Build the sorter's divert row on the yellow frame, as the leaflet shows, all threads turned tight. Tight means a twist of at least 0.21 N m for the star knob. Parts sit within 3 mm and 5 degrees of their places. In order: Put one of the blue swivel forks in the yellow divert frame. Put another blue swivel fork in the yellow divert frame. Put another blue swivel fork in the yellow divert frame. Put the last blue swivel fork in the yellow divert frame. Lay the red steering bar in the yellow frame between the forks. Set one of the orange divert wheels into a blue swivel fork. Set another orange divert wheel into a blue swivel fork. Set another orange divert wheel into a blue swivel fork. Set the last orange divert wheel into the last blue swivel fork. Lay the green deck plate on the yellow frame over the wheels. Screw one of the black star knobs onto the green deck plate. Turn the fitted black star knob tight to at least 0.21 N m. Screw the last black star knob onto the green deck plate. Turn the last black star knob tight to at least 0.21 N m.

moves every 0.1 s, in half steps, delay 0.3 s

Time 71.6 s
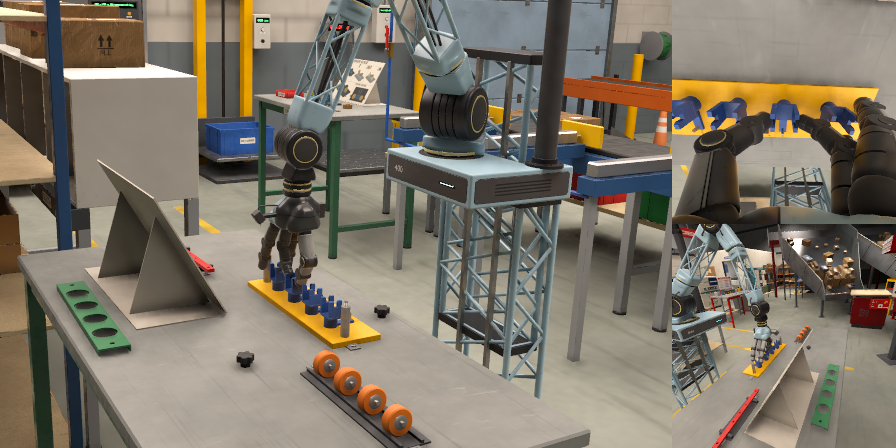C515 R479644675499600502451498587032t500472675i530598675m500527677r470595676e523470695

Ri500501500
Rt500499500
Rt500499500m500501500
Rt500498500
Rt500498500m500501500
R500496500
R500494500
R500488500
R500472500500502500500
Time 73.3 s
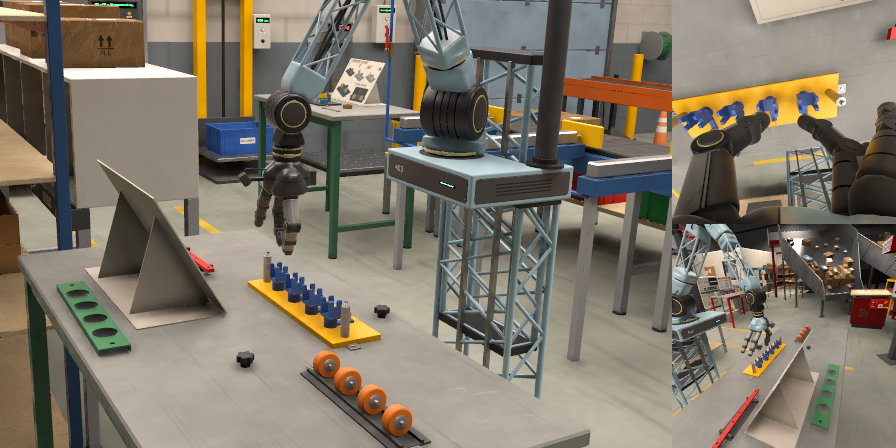C515 R468627686499600501479499598036t500469676i530623658m500528677r470623659e529461705

R407526592500562500500t500501501i500502499m500500501r500502499
R407526592499562502500t500503500i500500501m500496500r500500501
R409526592499562502500t500499501i500501499m500504502r500502499
R412526593500560502500t500499500
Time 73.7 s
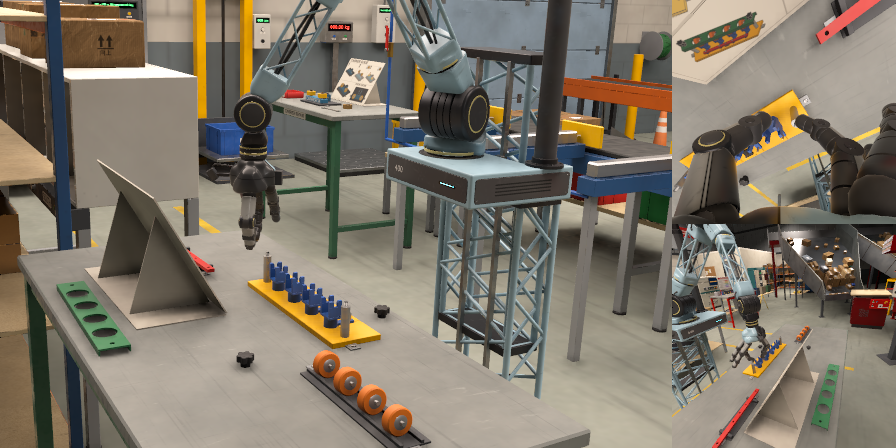C515 R449632705500600501522499598027t500473675i530624658m500523677r470623658e515468705

R411526592500558500500
R409526592500554502500m500501500
R411526590499548502500
R417526584499542502500
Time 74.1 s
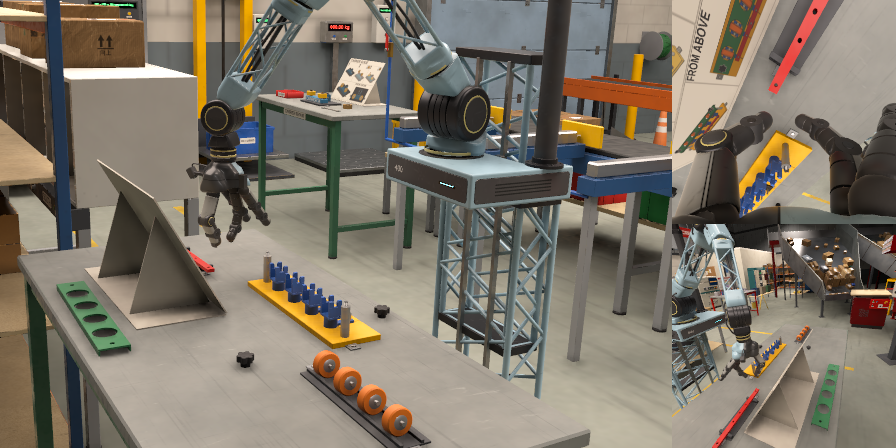C515 R431637723501600501561499579032t500472676i530624657m500526679r470624658e500477707

R428526575500534502500
R448526556500520502500
R467526533500508502500
R487516513
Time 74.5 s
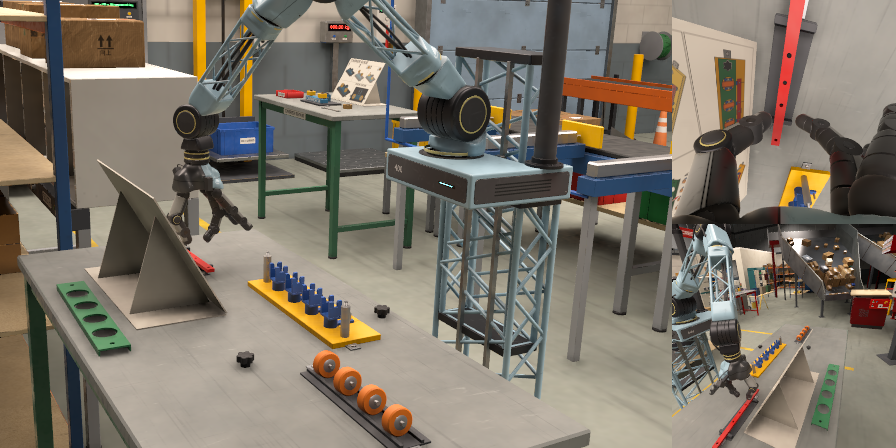C515 R414643741501600500583499556032t500471676i530625657m500526678r470624658e485488711

R497506503
hold
R500500500
hold
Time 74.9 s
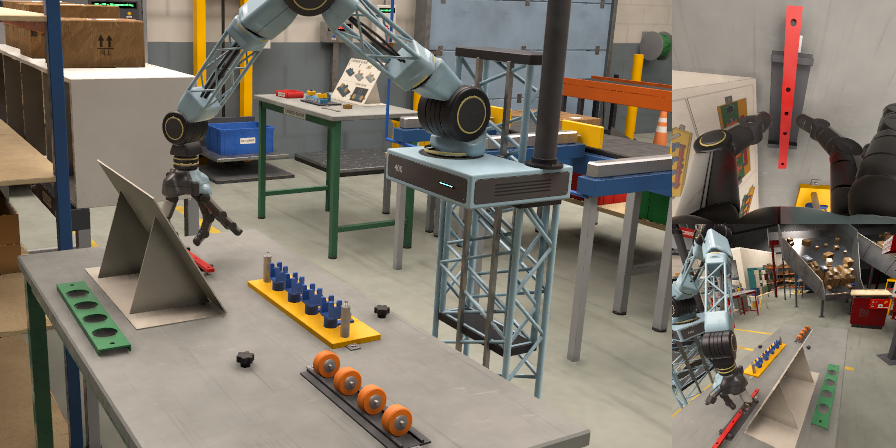C515 R409646745500600500585500553032t500471676i530625657m500526678r470624658e481492713

hold
R504508499500502500500
R508518500
R508528500500502500500
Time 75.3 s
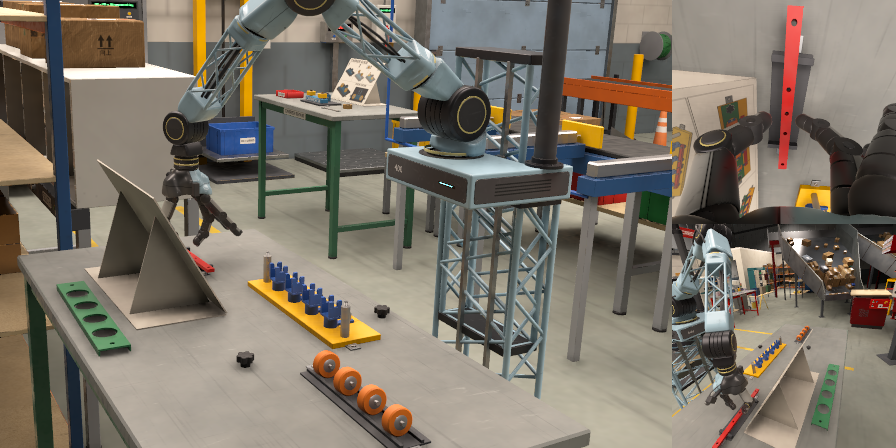C515 R409646745500600500585500553032t500471676i530625657m500526678r470624658e481492713

R504530501t500501500m500498500
R502528500t500505500m500494500
R502522500t500508500m500491500
R500512500t500511500m500489500
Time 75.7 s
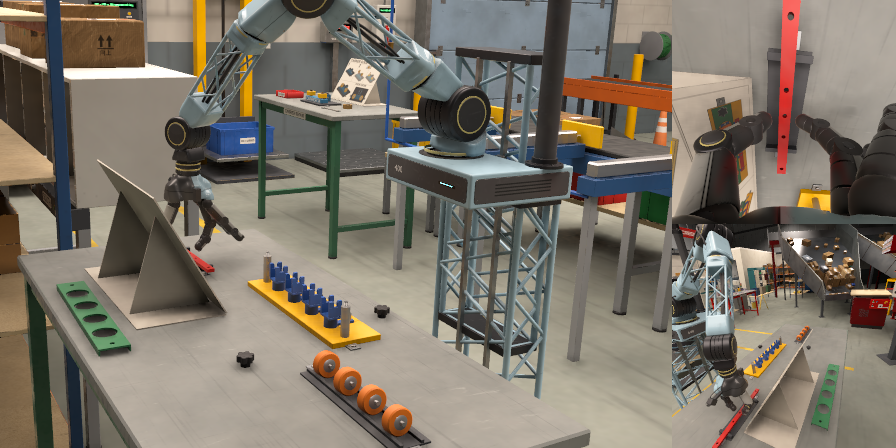C515 R410651745500600500585500552032t500471676i530625657m500526678r470624658e479495713

Rt500507500m500494499
Rt500505500m500498499
R500500500t500503499i500499501m500493497r500501499
Rt500510496i500495504m500481493r500497502
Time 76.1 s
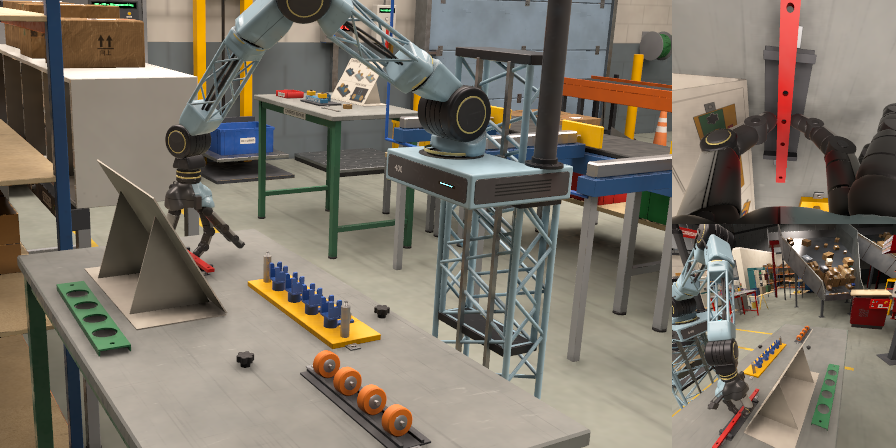C515 R411654745500600500585500552016t500479676i530625657m500518679r470624658e477496713

Rt500516493i500493506m500471487r500494505
R500496500t500517492i500493506m500471486r500491507
R500480500t500518492i500492506m500471486r500493505
R503458497i500492506r500495504
R517432486i500492506r500498501
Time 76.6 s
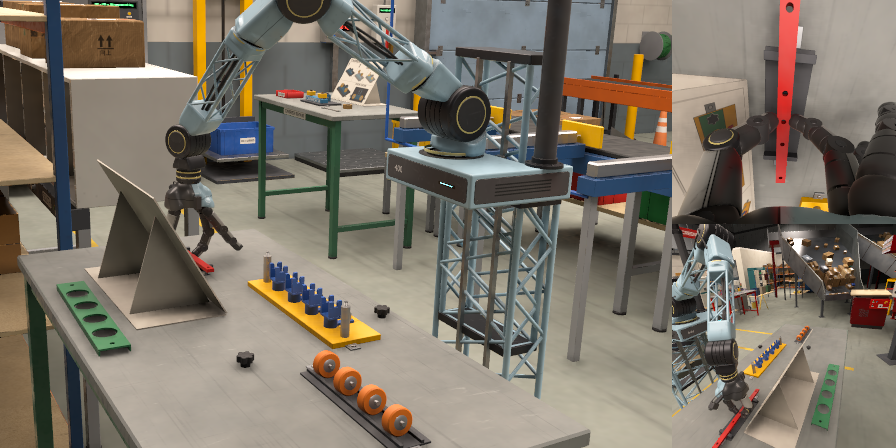C515 R411654745500600500585500552012t500481676i530619662m500516678r470615665e477496713

R538420468500502498500i500492505
R561430446i500492505
R581452427r500496502
R591470418i500493504r500494504
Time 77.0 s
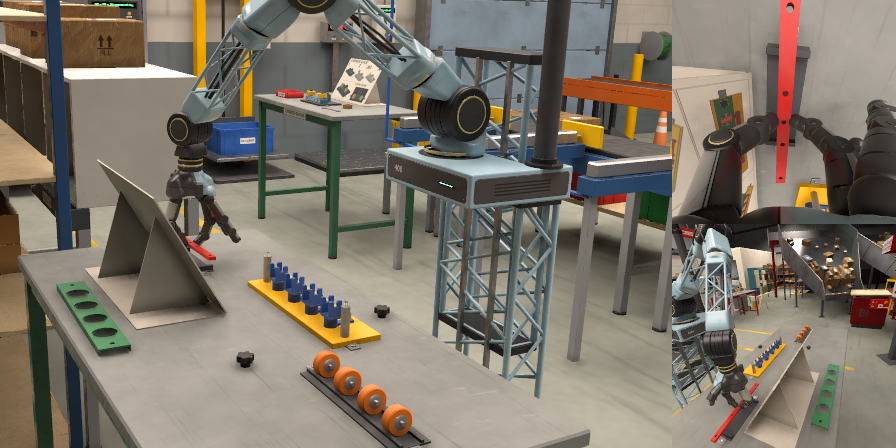C515 R414642742500600500586500552012t500481675i530610669m500516678r470608670e485488711

R595478415
R595482415r500495503
R595482415500502498500i500497501r500499500
R595482415
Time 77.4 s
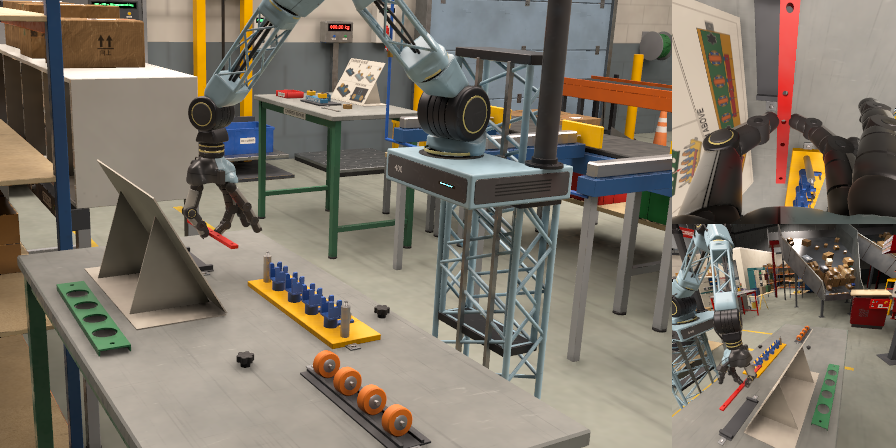C515 R431635727500600500586500551012t500481675i530602674m500516678r470604673e502477704

R595482415i500497501r500499500
R595482415i500496501r500497501
R595482415
R595482415i500498501r500496502
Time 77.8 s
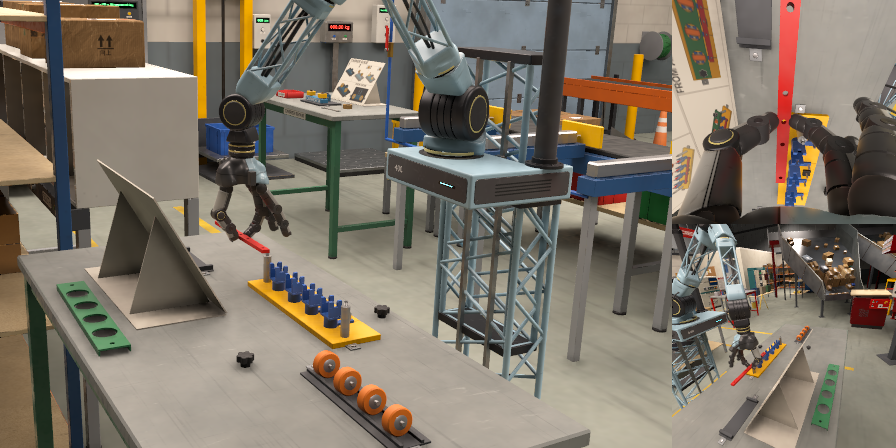C515 R451631709500600500586500550012t500481675i530598675m500516678r470602673e520470698

R595482415500502498500r500496502
R597482415
R595486415
R594506420
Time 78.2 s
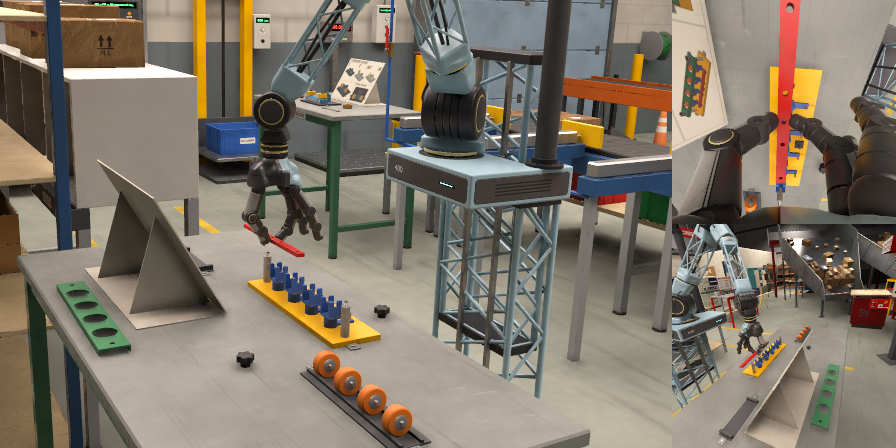C515 R470627692500600500587500550012t500481675i530595676m500516678r470597675e538465694

R585530426
R559562447
R530582470
R508580492498502500500
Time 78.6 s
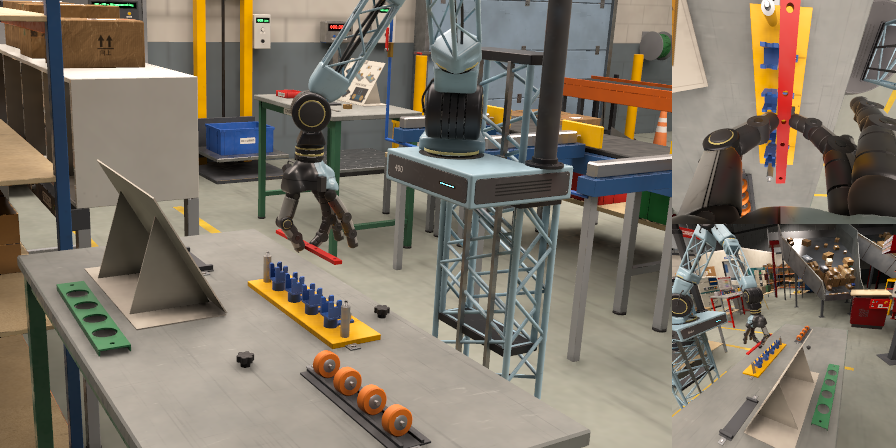C515 R489629675500600500587500550012t500481675i530595676m500516678r470596676e553464689

R500558500
R500530502
hold
hold
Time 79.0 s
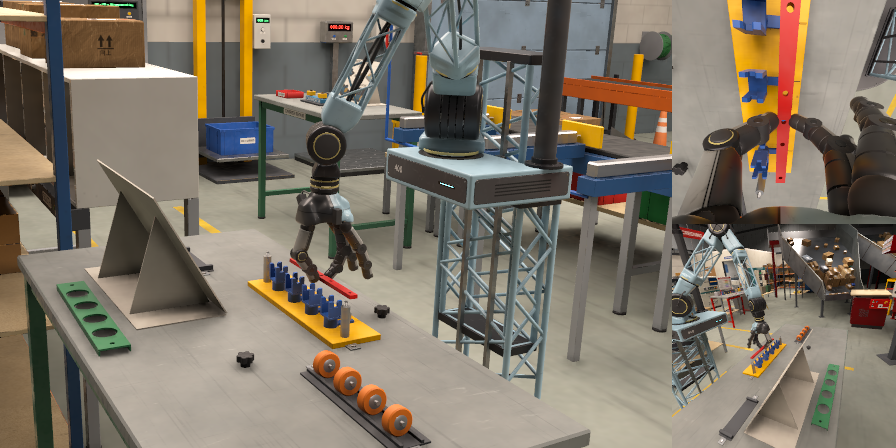C515 R493644671500600500587500549012t500481675i530595676m500516678r470595676e547472681

hold
hold
R499500502500500498500
R499504504503498495500
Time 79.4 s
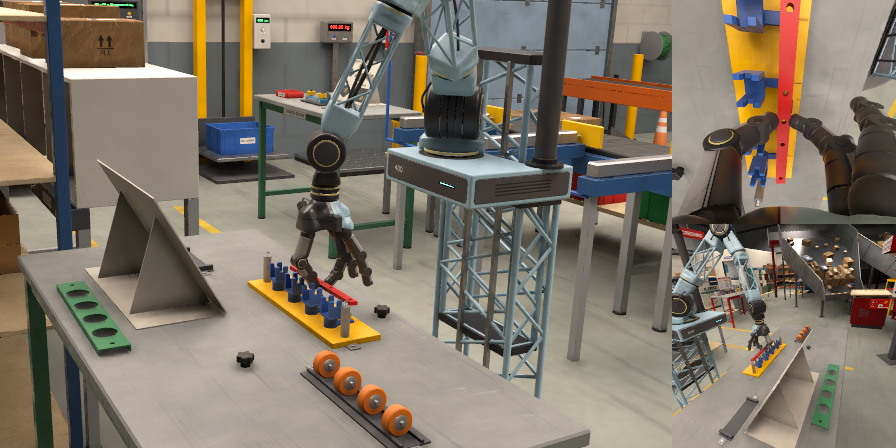C515 R493645671500600500587500549012t500481675i530595676m500516678r470595676e545473681

R497508505504498493500
R499510502505498495500
R500510502
R502510501
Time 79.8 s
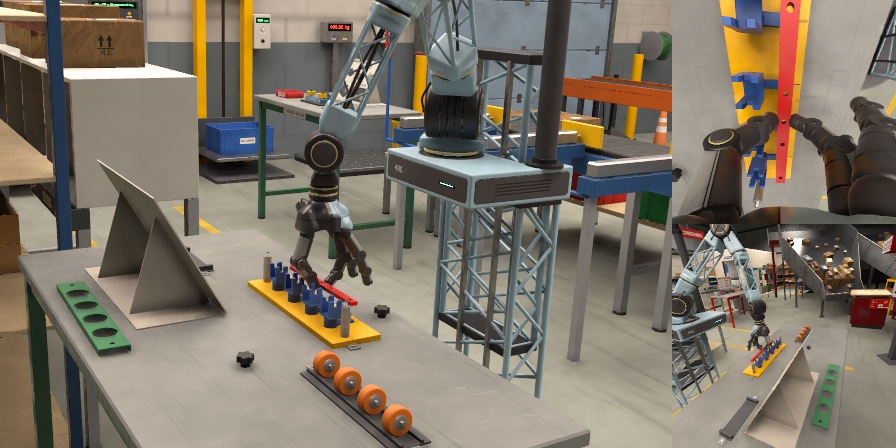C515 R493646672503600501587497550012t500481675i530595676m500516678r470595676e544474679

R500512502
R499512502
R498512500
R500510500
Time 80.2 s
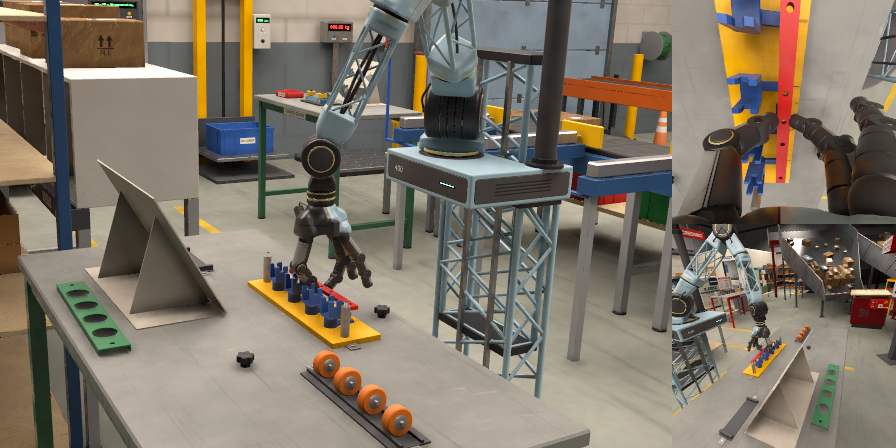C515 R493648672504600503586496550012t500481675i530595676m500516678r470595676e543476677

R500510500
R500510500
R500510500
R500510500
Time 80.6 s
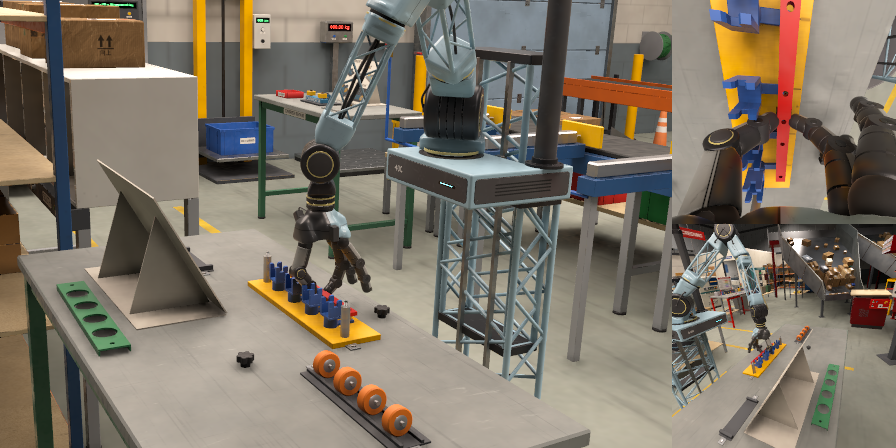C515 R493650672504600503587496550012t500481675i530595676m500516678r470595676e541478677

R500508502
R500508502
hold
R500498500
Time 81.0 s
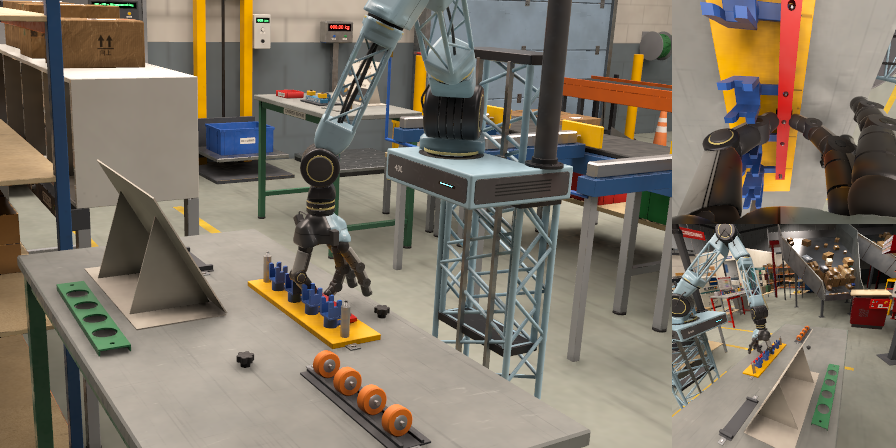C515 R493653672504600503586496550012t500481675i530595676m500516678r470595676e540479676

hold
hold
hold
hold
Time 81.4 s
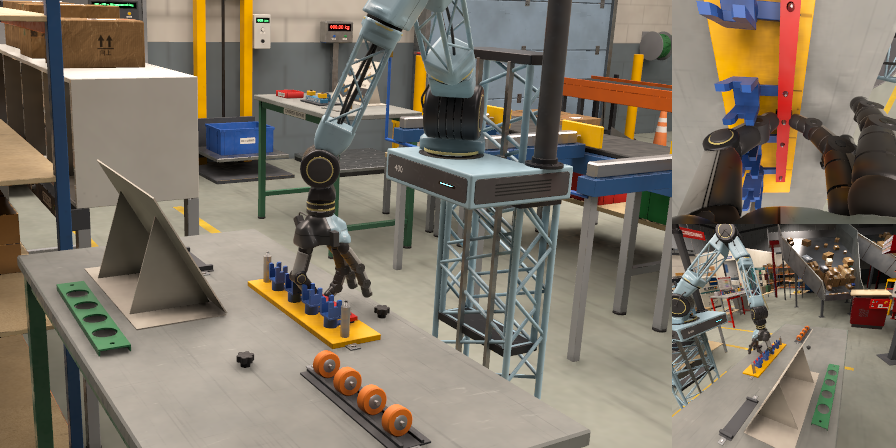C515 R493653672504600502586496550012t500481675i530595676m500516678r470595676e540479676

hold
Rt500515494m500477490r500499500
Rt500506498m500491497
R498498500t500499500m500500501r500501500
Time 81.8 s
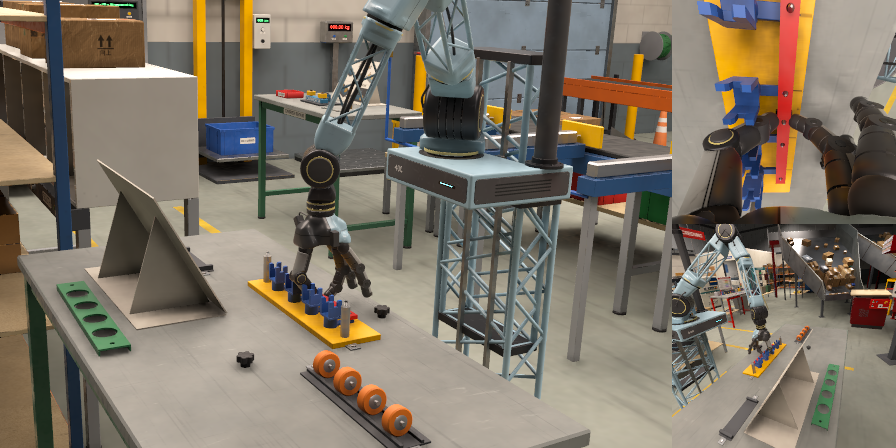C515 R493653672504600502586496550012t500481675i530595676m500516678r470595676e540479676

Rm500500499r500501500
Rt500499500m500500499
R500496500t500499500m500500499
R500492500t500497500m500502500
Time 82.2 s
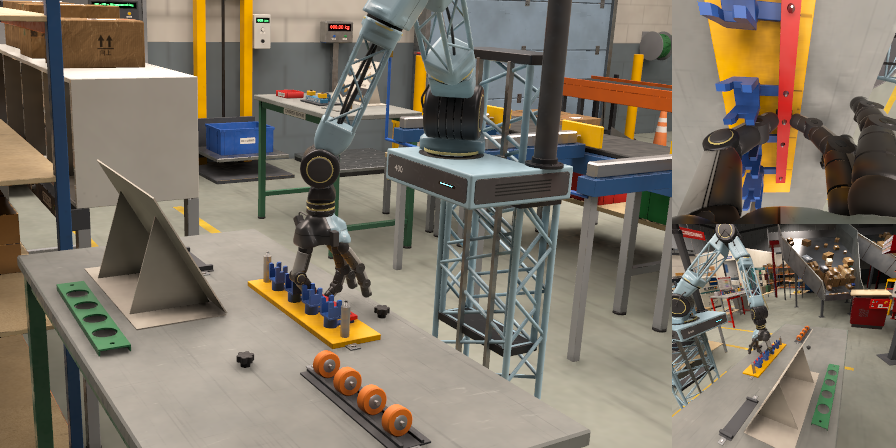C515 R493653672504600502586496550015t500480676i530595676m500518679r470596676e540479676

R500484500t500495500m500504500
R500470502t500496500i500504498r500503498
R500450500t500499500i500516491m500501500r500516491
R503420495t500498500i500520489m500503500r500517490
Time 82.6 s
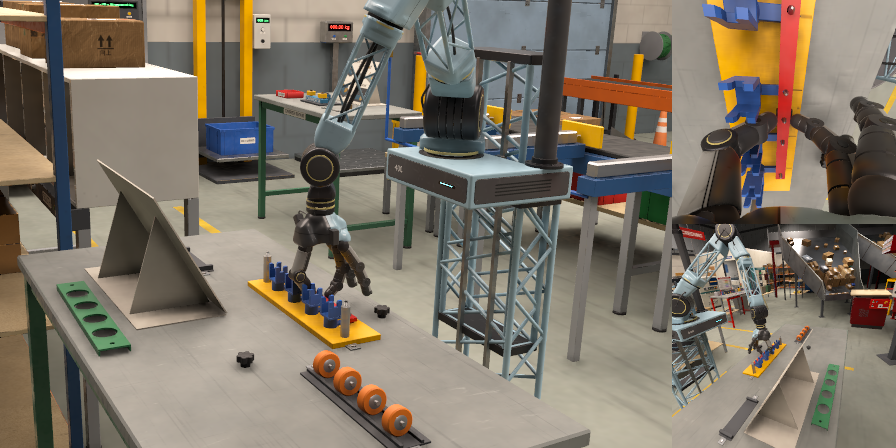C515 R493651672504600502586496550020t500477676i530595676m500520678r470596676e541478676

R504398485t500494500i500520488m500506500r500519488
R513404454t500491500i500515489m500510500r500515489
R520426421502496500500t500488500i500509492m500511500r500512491
R525462393502474500500t500488500m500512500r500507494e570514473
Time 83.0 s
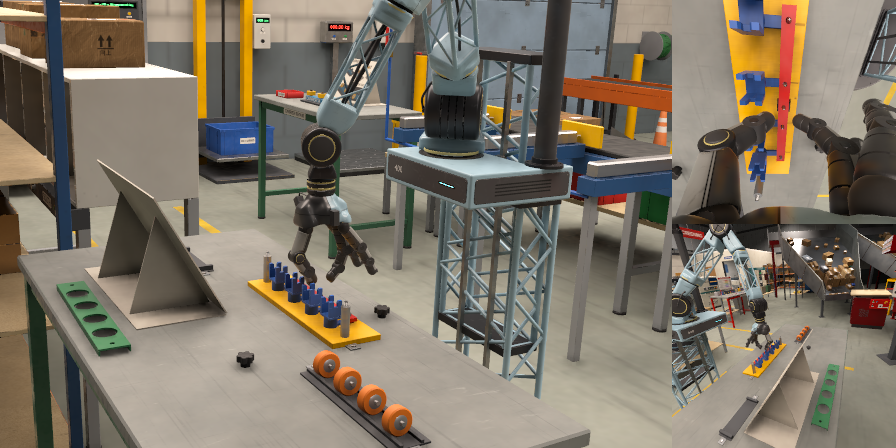C515 R493636671504600502586496550027t500474676i530614666m500524678r470612667e551469683

R528490380500448500500t500490500i500503497m500510500r500504497e548528460
R533510375498426499500t500493500i500506495e519532460
R531516373496416499500
R529516376496410499500
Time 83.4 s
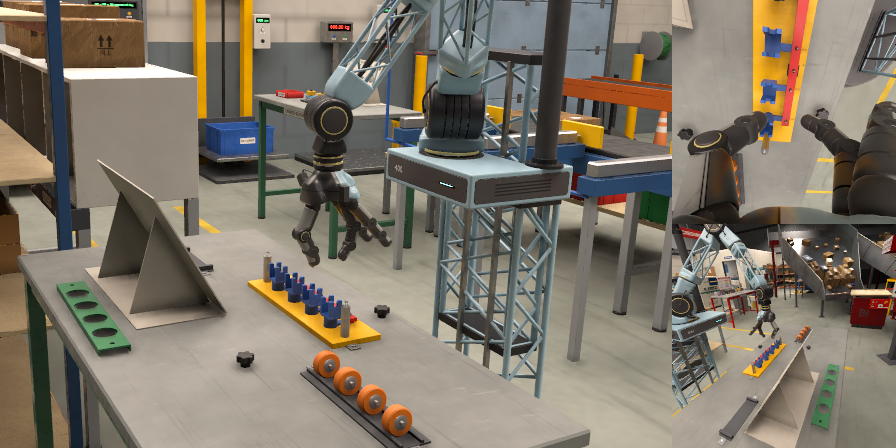C515 R497626655504600503580496560049t500463676i530618662m500535678r470623658e562468683

R530514379496408499500
R529512384494408499500r500502498
R527512391494408499500
R527512393494406499500
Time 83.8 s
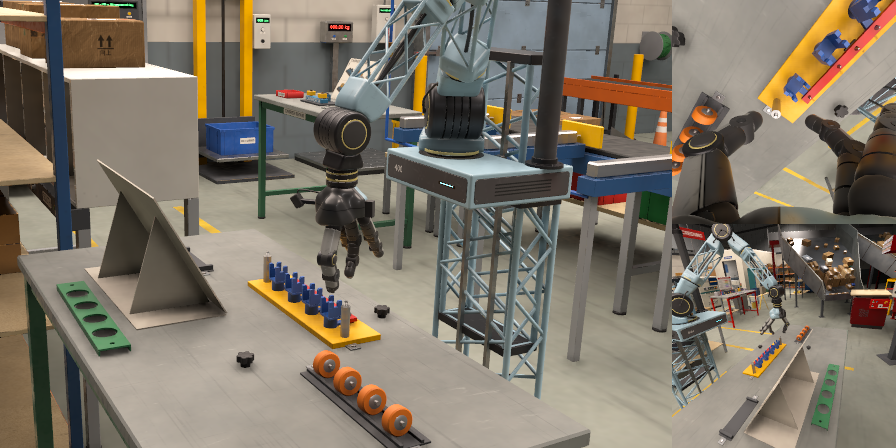C515 R504629626503600503524496597059t500458676i530624658m500540678r470623659e563476674

R526514395496406499500
R526512395496408499500r500503497
R524512397496408499500
R526512395496408499500
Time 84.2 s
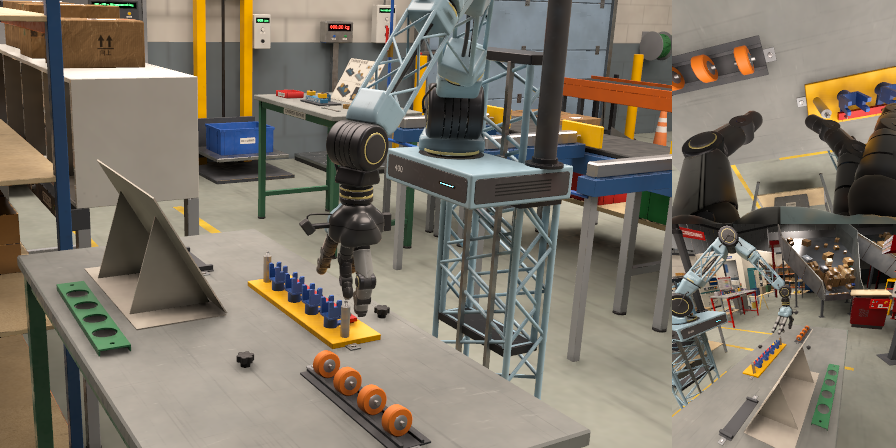C515 R508632606502600502466498594059t500458676i530624657m500540678r470623659e560481669

R525514393496408499500
R526514389496408499500
R528512386496408499500
R529514382496410501500
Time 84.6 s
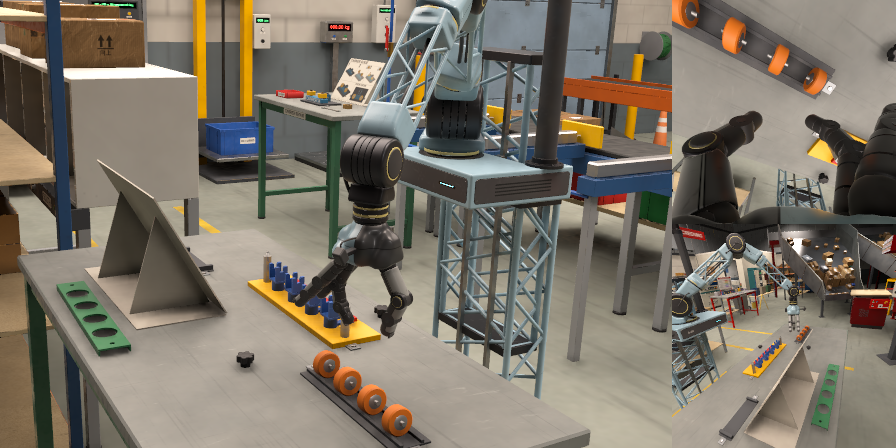C515 R514634581501600502411500545059t500458676i530624657m500540678r470622659e553493661

R530516377496414501500
R529518384498424500500
R526518395498438499500
R518520422498462499500
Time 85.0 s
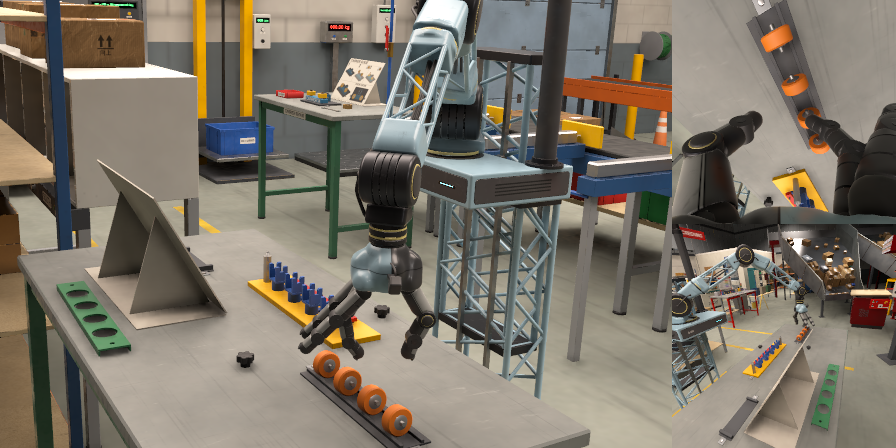C515 R520637557500600501402500481059t500458676i530624657m500540678r470622659e548509651

R512522448496482499500
R506518476496494501500
hold
R500500500
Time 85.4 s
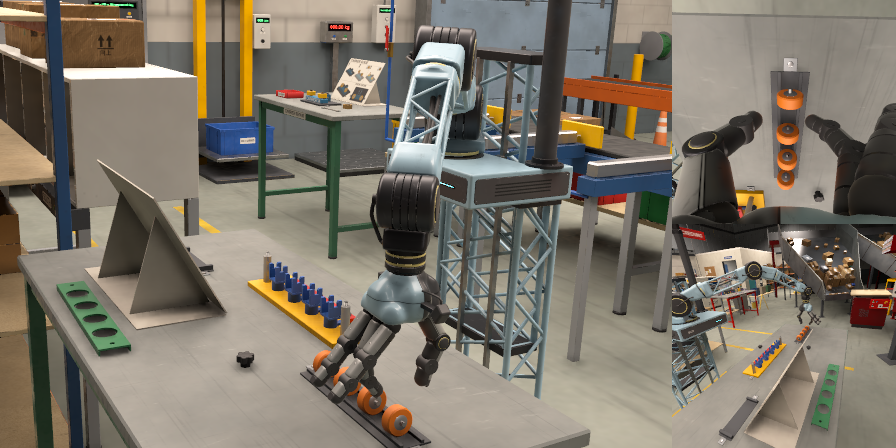C515 R523640540500600501412501452059t500458676i530624657m500540678r470622659e547526645

hold
hold
R495512497
R488524495
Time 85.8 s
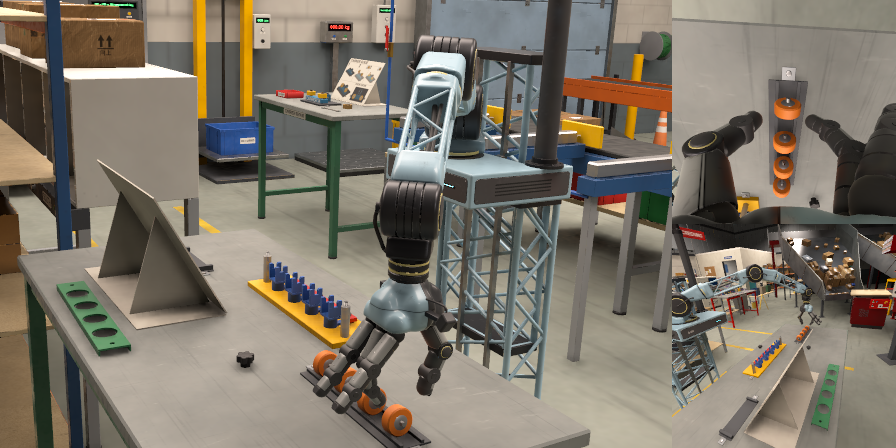C515 R524642538500600500413500451059t500458676i530624657m500540678r470622659e547530643

R489542497
R496546499t500502500m500498500r500502498
R500540500t500505500m500494500
R500530500t500509500m500491500
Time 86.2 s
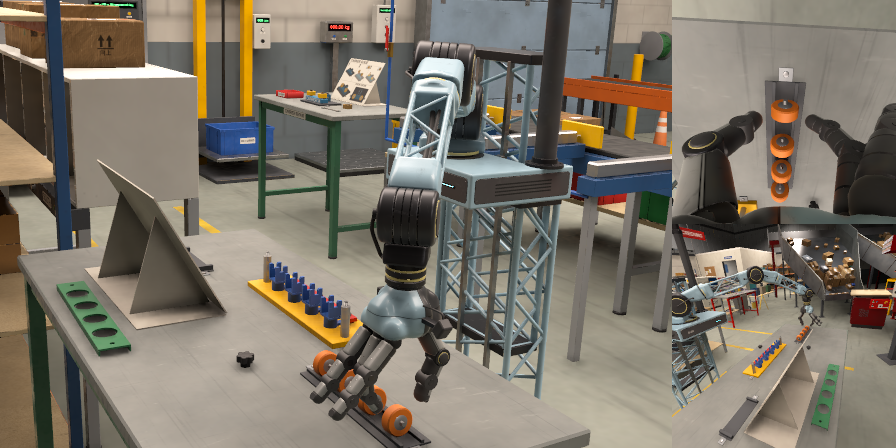C515 R522647538500600500413500451059t500458676i530624657m500540678r470622659e546535642

R500516500t500511500m500489500
R500508500t500504499m500494498
R500500500t500508498i500497503m500487496r500499500
Rt500512496i500493506m500481493r500496503
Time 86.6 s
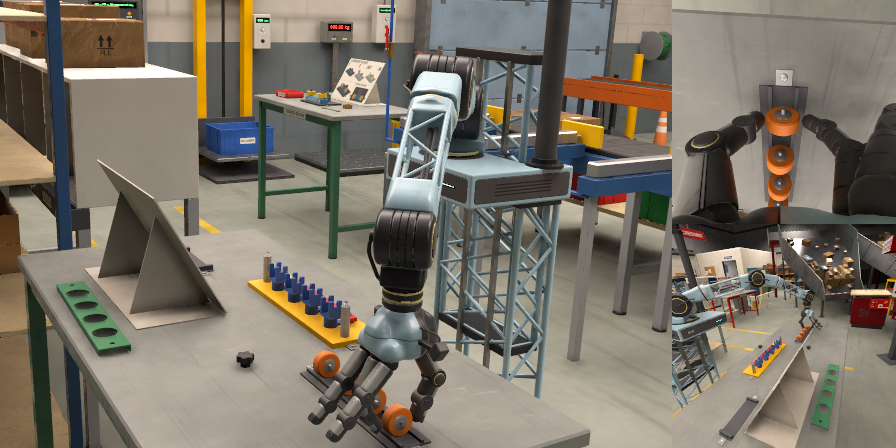C515 R522654537500600500413500451045t500465676i530624657m500532678r470621660e546539641

Rt500514496i500491508m500480494r500493506
Rt500515496i500492507m500480494r500494504
Ri500492506r500496503
Ri500492505r500496503
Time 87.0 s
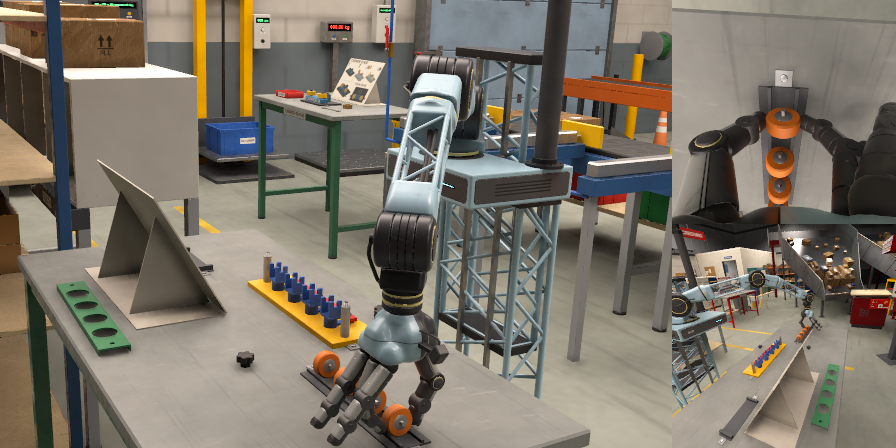C515 R522654537500600500413500451038t500467675i530619662m500528677r470614666e546539641

R500488502i500494504r500494504
R500468502i500494504r500497502
R497442513502500500500i500492504
R492422533i500494503r500499500
